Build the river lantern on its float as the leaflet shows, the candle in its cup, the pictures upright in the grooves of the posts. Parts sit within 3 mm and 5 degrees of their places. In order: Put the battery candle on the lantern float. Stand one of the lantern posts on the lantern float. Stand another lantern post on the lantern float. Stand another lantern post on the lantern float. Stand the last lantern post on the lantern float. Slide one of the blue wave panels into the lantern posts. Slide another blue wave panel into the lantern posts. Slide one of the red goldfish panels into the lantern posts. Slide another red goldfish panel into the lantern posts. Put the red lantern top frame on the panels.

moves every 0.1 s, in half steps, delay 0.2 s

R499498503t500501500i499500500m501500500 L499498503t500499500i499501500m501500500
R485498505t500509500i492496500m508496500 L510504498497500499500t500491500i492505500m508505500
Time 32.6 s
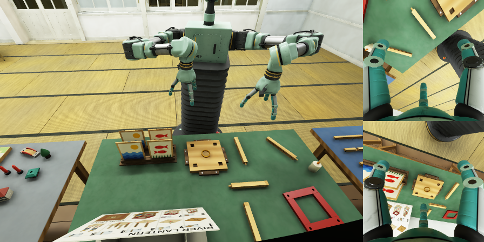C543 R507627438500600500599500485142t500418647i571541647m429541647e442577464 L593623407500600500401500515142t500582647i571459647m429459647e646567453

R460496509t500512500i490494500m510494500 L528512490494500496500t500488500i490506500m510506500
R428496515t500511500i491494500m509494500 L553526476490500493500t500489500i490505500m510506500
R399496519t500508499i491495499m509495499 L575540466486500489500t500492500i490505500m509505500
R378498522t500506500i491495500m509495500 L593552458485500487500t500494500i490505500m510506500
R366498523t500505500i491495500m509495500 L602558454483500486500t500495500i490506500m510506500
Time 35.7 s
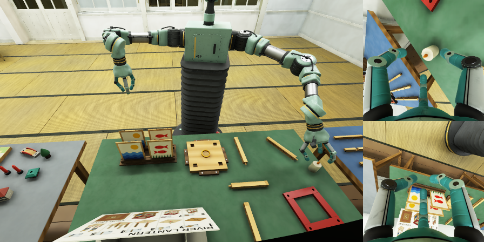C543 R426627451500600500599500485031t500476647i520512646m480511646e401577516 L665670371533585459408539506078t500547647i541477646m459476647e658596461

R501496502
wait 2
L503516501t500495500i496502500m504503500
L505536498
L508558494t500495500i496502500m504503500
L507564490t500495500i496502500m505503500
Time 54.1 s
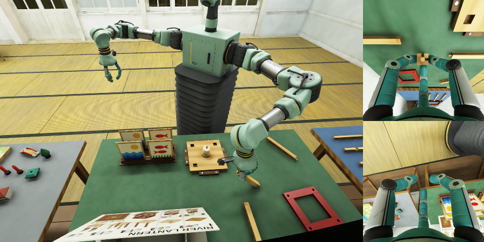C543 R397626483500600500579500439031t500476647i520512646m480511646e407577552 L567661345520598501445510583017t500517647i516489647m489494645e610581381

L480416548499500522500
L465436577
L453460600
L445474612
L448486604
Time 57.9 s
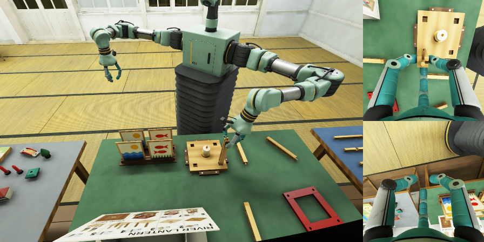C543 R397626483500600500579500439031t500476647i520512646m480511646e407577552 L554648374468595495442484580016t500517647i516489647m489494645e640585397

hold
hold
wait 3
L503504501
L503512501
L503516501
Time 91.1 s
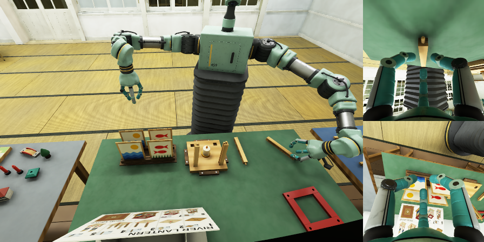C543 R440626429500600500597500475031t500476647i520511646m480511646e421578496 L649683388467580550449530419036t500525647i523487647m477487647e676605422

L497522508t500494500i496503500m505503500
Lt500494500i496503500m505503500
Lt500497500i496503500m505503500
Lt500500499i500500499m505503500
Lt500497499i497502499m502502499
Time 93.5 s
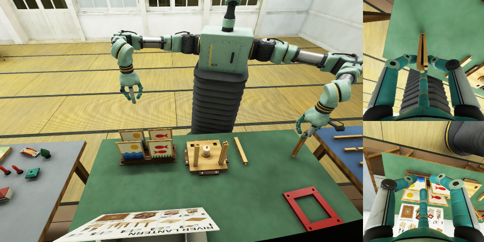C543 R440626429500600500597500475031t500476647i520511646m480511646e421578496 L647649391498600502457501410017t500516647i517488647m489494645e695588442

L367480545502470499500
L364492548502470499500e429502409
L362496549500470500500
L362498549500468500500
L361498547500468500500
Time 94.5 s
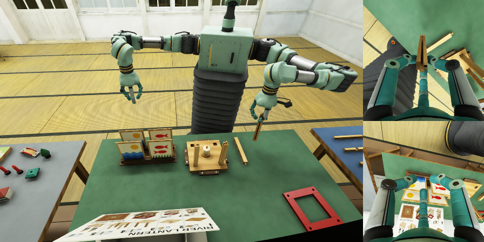C543 R440626429500600500597500475031t500476647i520511646m480511646e421578496 L594640407502600499498499400016t500515647i516489646m489494645e662590409

L355498504498470501500
L357498499498470501500
L358498491498468501500
L358498487500468500500
L359498484500468500500
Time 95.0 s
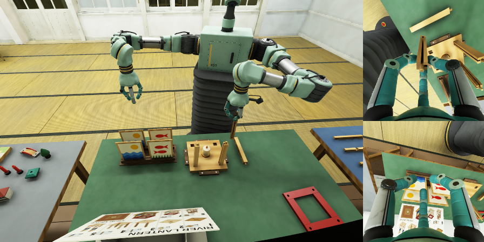C543 R440627429500600500597500475031t500476647i520511646m480511646e421578496 L566640409502600500518500402016t500515647i517488647m490494644e631593398

L359500484498470501500
L359500484498470501500
L364502485496470502500
L378508487498474501500
L401512490498478501500
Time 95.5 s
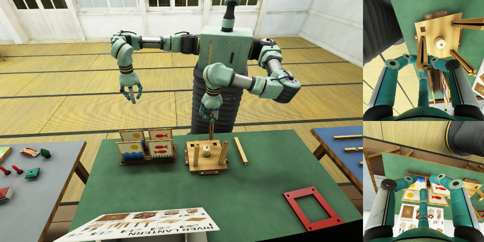C543 R440627429500600500597500475031t500476647i520511646m480511646e421578496 L533641406503600500542499409016t500515647i517488647m490494644e601592398

L434516495498484501500
L463514497
L487510499
L498504501498498501500
L503500501e497512503
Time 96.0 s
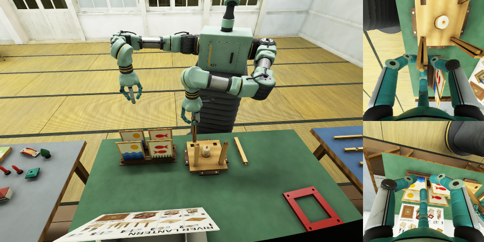C543 R440627429500600500597500475031t500476647i520511646m480511646e421577496 L513643403503600500555498416016t500515647i517488647m490494644e582593403

hold
hold
hold
hold
hold
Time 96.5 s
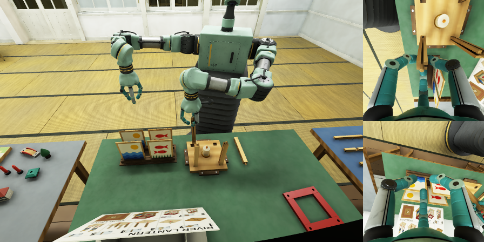C543 R440626429500600500597500475031t500476647i520511646m480511646e421577496 L513644403503600500556498417016t500515647i517488647m490494644e581594404

hold
L504496500
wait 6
L498504501500496500500
L493510499500492500500
L490514498500490500500
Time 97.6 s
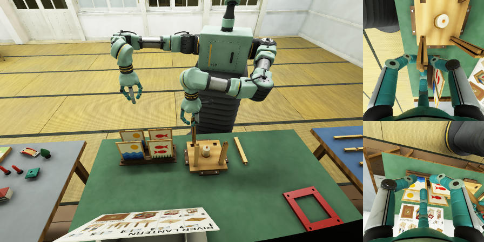C543 R440627429500600500597500475031t500476647i520511646m480511646e421577496 L513644403503600499556498417016t500515647i517488647m490494644e581594403

L490514498501492502500
L496516500501494502500
L500516500
L503514501
L503512501498500501500
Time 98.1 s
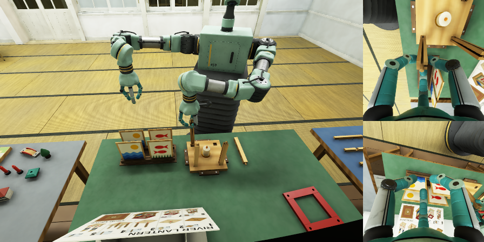C543 R440627429500600500597500475031t500476647i520511646m480511646e421577496 L511647402503600500560498420016t500515647i517488647m490494644e580597404

L505512502
L510514502500500504500
L518514501500500509500e531516491
L524514500501500513500e540516486
L521508502500500511500
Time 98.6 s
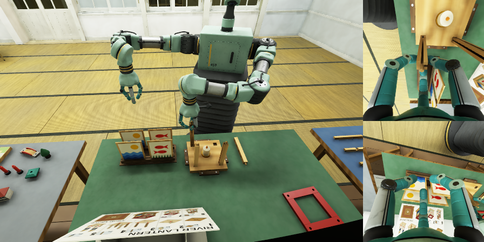C543 R440627429500600500597500475031t500476647i520511646m480511646e421577496 L511650402502600500560498420016t500515647i517488647m490494644e580599405

hold
hold
hold
L501498502
hold
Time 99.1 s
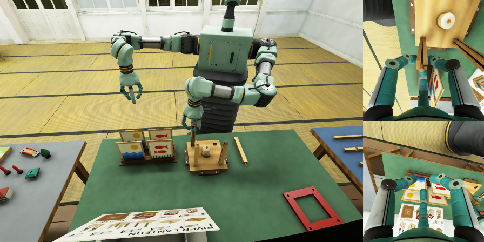C543 R440626429500600500597500475031t500476647i520511646m480511646e421577496 L514653402496600500560502420016t500515647i517488647m490494644e587601402

hold
Lt500497498i497504499
L503500501t500499500i499501500
Lt500501500i501500500m499500500
L503496501t500502500i502499500m498499500
L503474503t500503499i503499499m496498500
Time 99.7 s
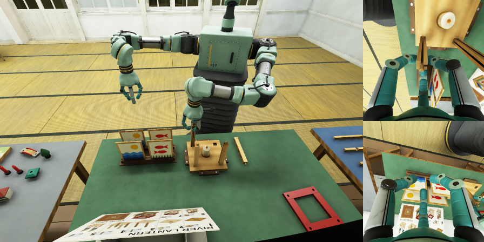C543 R440627429500600500597500475031t500476647i520511646m480511646e421577496 L514653402496600500560503420017t500516647i518488647m490494644e586602403

L505448502t500504500i504498500m496497501
L514416498505496502500t500513500i510495500m488493501
L528400494512492501500t500513500i509496500m487493501
L560408482518488501500i505499500m489494501
L591432472523486498500
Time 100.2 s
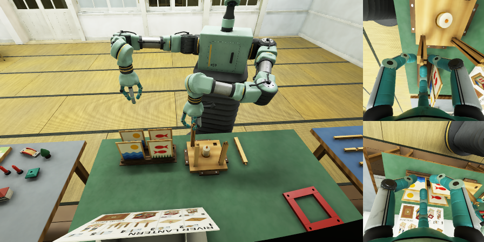C543 R440627429500600500597500475031t500476647i520511646m480511646e421577496 L514649402496600500560502420025t500520647i521486647m486492645e587597402

L615464464525484497500m497498501
L625490461525484497500
L630508461525484497500
L630520461524484496500
L630522461524484496500
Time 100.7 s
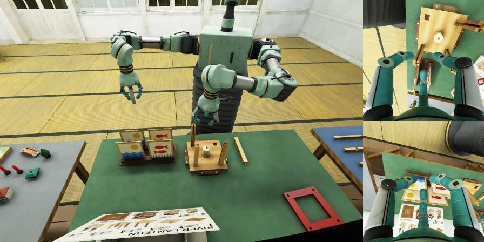C543 R440627429500600500597500475031t500476647i520511646m480511646e421577496 L529634397495599513567513427047t500532646i528484647m473485646e603591398

L630524461524484494500e596522505
L630524461524486494500e589518508
L628528462524486494500e581510510
L621540463524486494500e571510512
L614558466524484494500
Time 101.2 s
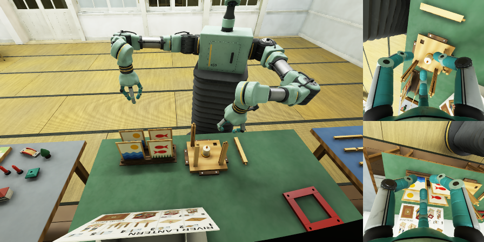C543 R440627429500600500597500475031t500476647i520511646m480511646e421578496 L558639389496595531576523440047t500532646i528484647m473484647e625595397

L599580471523484492500
L582598477523486492500
L556614484523486492500
L534622489523488492500
L515616495520488491500
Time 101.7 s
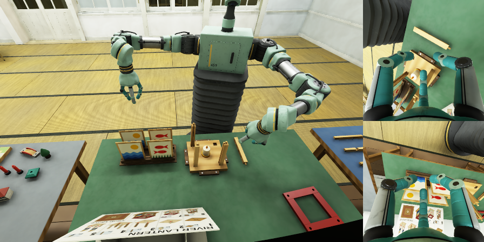C543 R440626429500600500597500475031t500476647i520511646m480511646e421578496 L580652382496588547583529453047t500532646i528484647m473484647e637600400

L506602499516490493500
L503574503511492495500
L503548503507496497500
L503524503
hold
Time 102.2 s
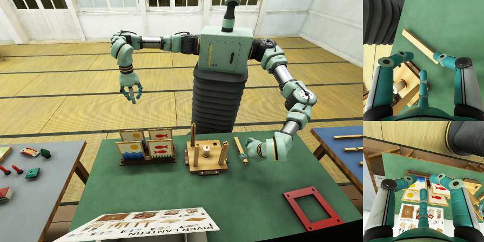C543 R440627429500600500597500475031t500476647i520511646m480511646e421578496 L584674380496581559588531465047t500532646i528484647m473484647e629611401

hold
hold
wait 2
L501512506t500496500i496502500m503502500
L500526511t500495500i495502500m504502500
L500542515i495502500m504502500
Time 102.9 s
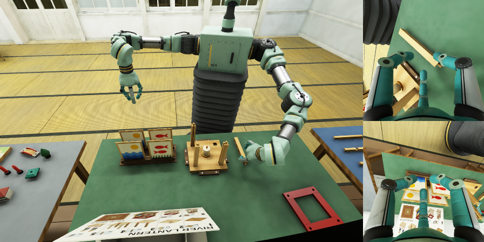C543 R440627429500600500597500475031t500476647i520511646m480511646e421578496 L584678380496580560589530466047t500532646i528484647m473484647e627612401

L500546515t500495500i495503500m504503500
L502544514t500495500i495503500m504503500
L501536513i495503500m504503500
L501522508t500495500i495503500m504502500
Lt500495500i495503500m504502500
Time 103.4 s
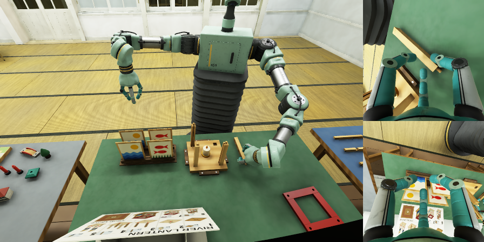C543 R440627429500600500597500475031t500476647i520511646m480511646e421578496 L584685382496580560589530465035t500525646i522487647m478487647e626617402

Li495503500m504502500
Lt500495500i495503500m504502500
Lt500499500i498501499m502501499
Lt500497498i495503497m504502497
hold
Li496502498m503503498
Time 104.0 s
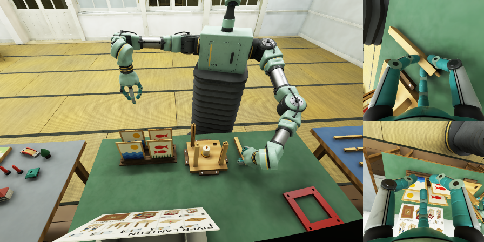C543 R440627429500600500597500475031t500476647i520511646m480511646e421578496 L584689383496580560589530466020t500519646i514492647m484490646e625619403

Li497502499m502503499
L503496503
L503480503491498500500
L502460505482498499500
L503430507469500499500
L502410510460500498500i500500499m503503499e581466505
L502394510454500496500i499501499e578460509
L501390513453500497500
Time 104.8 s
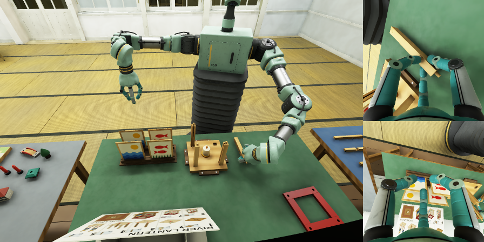C543 R440627429500600500597500475031t500476647i520511646m480511646e421578496 L584685383496583556589528464019t500518646i512493646m483490646e632617403

L500386511451500498500
L500388511451500498500
L500388511451500498500
L496392515454500496500
L466406533468500497500
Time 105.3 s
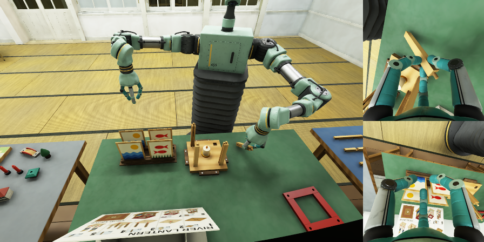C543 R440627429500600500597500475031t500476647i520511646m480511646e421577496 L584662384498598521590511457017t500518646i511494645m484490646e647607405

L433426552482498499500
L401450568
L388468577
L382480579
L387486579500498500500
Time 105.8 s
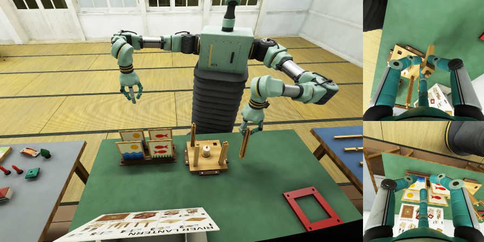C543 R440626429500600500597500475031t500476647i520511646m480511646e421577496 L575645390500600499590500456017t500518646i511494645m484490646e644598402

L400494571
L418502561
L446510540
L469514525
L489510509501500502500
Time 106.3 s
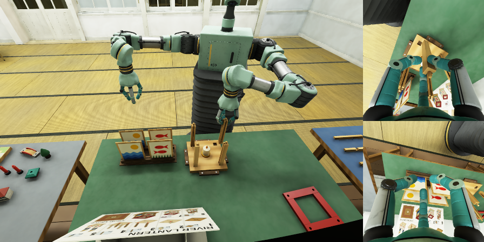C543 R440627429500600500597500475031t500476647i520511646m480511646e421577496 L552642405500600499591499458017t500518646i511494645m484490646e621599397

L498504505
hold
hold
Lm501504499
hold
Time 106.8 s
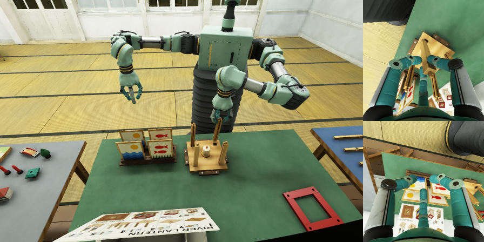C543 R440626429500600500597500475031t500476647i520511646m480511646e421577496 L548644408500600500591500458017t500518646i511494645m484490646e616601398

hold
hold
hold
hold
hold
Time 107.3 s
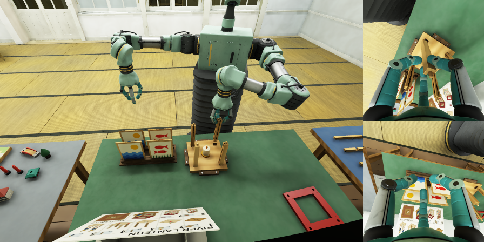C543 R440627429500600500597500475031t500476647i520511646m480511646e421577496 L548644408500600500591500457017t500518646i511494645m483491647e616601398

hold
hold
hold
hold
Lt500498500m503503498
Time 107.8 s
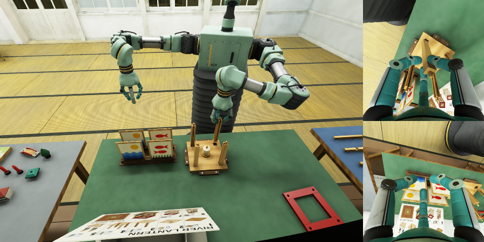C543 R440627429500600500597500475031t500476647i520511646m480511646e421577496 L548644408500600500591500457018t500518646i511494645m483491647e616601398

hold
hold
L503504497500504500500
L504508494500508500500
L505512491500510500500
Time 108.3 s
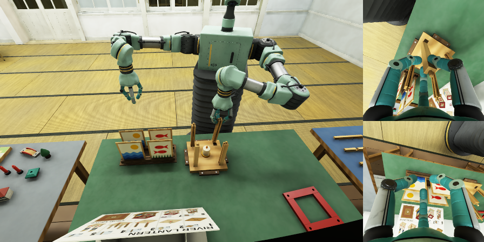C543 R440627429500600500597500475031t500476647i520511646m480511646e421577496 L548644408500600500591500458018t500519647i511494645m483491646e616601398

L506512493500510500500
L505512496
L504512498
L503512501
L502512504
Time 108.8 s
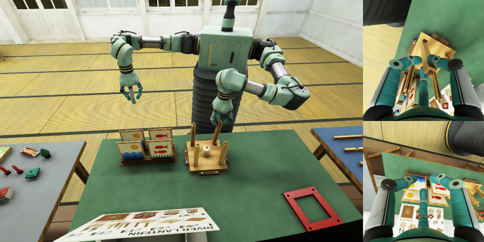C543 R440627429500600500597500475031t500476647i520511646m480511646e421577496 L549647407500600500588500452018t500519647i511494645m483491646e617602398

L502512505498500501500
L501514508496500502500
L503516512492500501500
L503518516489500500500
L502512514
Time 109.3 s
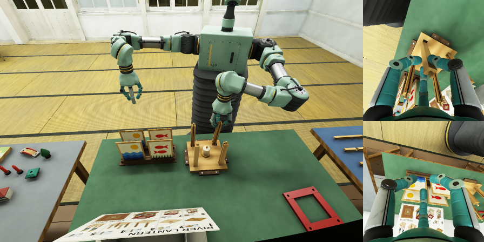C543 R440627429500600500597500475031t500476647i520511646m480511646e421577496 L548650407500600499588500452018t500519647i511494645m484491646e617604398

hold
L502500505498500501500
hold
Lt500496498m501503499
L503498501
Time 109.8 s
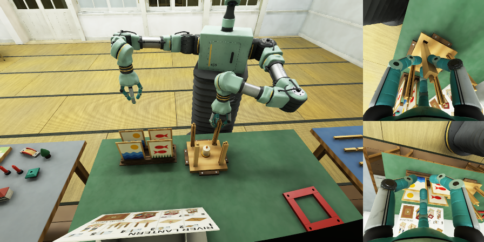C543 R440627429500600500597500475031t500476647i520511646m480511646e421577496 L548652409499600494588498452018t500519647i511494645m484491646e617605398

hold
hold
L503500501
hold
hold
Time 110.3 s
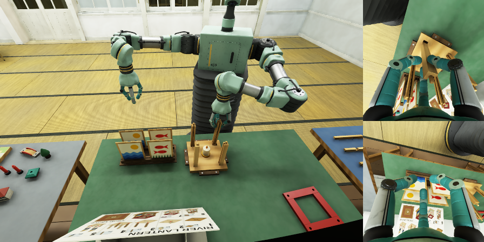C543 R440627429500600500597500475031t500476647i520511646m480511646e421577496 L549653409499600494588498452018t500518646i511494645m483491646e617605398

L503488501
L503474501
L503466501
L501466502t500498499m503503499
L503476501
hold
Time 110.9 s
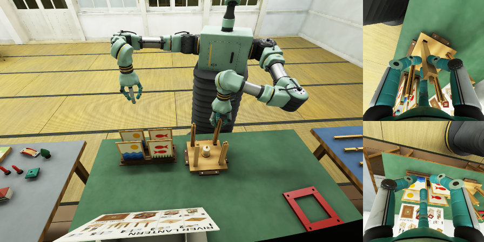C543 R440627429500600500597500475031t500476647i520511646m480511646e421577496 L549651409499600494588498452018t500518646i511494645m482490646e617603398

hold
hold
hold
hold
hold
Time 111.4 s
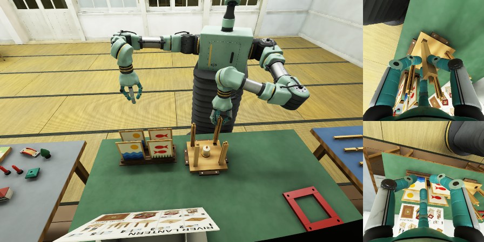C543 R440627429500600500597500475031t500476647i520511646m480511646e421577496 L549647409499600494588498452018t500518646i511494645m483490646e617601398

hold
L504508500
L508520499
L508526499
L508522499
